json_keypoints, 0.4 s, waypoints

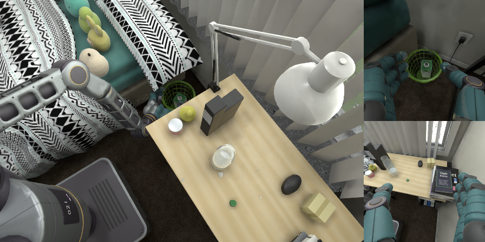R 515 -559 1088, 80 17 -57, 21 -98 0, 202, tips 0 -119 232, 37 116 235, 0 116 235, -37 116 235. L 818 309 407, 74 41 -54, 49 -87 0, 105, tips 0 67 232, 37 -65 234, 0 -66 235, -37 -66 235. Camera 537 -259 1778, 18 28 -94, 84 -55 0
{"right": {"points": [419.1, -578.8, 1156.8, 492.3, -450.2, 1087.6, 538.5, -667.0, 1088.6], "thumb": [0.0, -119.1, 232.1], "index": [36.8, 116.4, 234.7], "middle": [0.0, 116.4, 234.7], "ring": [-36.8, 116.4, 234.7]}, "left": {"points": [729.4, 260.0, 471.5, 848.0, 254.7, 406.7, 787.2, 363.6, 406.7], "thumb": [0.0, 67.4, 231.9], "index": [36.8, -64.8, 234.2], "middle": [0.0, -65.6, 234.6], "ring": [-36.8, -65.6, 234.9]}}

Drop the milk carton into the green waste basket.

{"right": {"points": [419.0, -578.1, 1156.6, 492.6, -449.8, 1087.3, 538.4, -666.7, 1088.9], "index": [36.8, 116.3, 234.7], "middle": [0.0, 116.3, 234.7], "ring": [-36.8, 116.3, 234.7]}, "left": {"points": [693.0, 252.8, 482.6, 811.6, 247.8, 417.7, 751.0, 357.3, 419.1], "thumb": [0.0, 68.0, 231.9], "index": [36.9, -65.3, 234.2], "middle": [0.0, -66.0, 234.7]}}
